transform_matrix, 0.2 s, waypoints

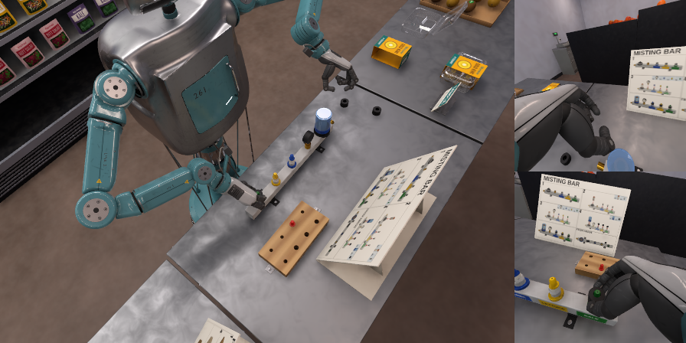R 390 -120 96, 1 51 -86, 99 -14 -8, 25, tips 15 26 125, 21 65 125, 4 67 125. L 417 281 232, 34 -39 -86, -76 -65 0, 15, tips 17 -26 106, 17 -68 108, 7 -44 74. Base. Camera 775 -449 1049, -39 35 -85, 76 64 -9
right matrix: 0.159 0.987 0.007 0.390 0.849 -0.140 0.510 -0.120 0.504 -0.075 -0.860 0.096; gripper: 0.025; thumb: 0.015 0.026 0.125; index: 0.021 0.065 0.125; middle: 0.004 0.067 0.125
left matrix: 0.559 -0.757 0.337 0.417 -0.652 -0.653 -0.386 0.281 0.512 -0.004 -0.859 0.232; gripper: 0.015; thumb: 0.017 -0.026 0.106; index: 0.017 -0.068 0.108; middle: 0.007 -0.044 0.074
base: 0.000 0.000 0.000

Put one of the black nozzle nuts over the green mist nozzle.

right matrix: 0.159 0.987 0.007 0.389 0.849 -0.140 0.510 -0.120 0.505 -0.076 -0.860 0.094; gripper: 0.010; thumb: 0.016 0.036 0.123; index: 0.021 0.058 0.124; middle: 0.004 0.063 0.124
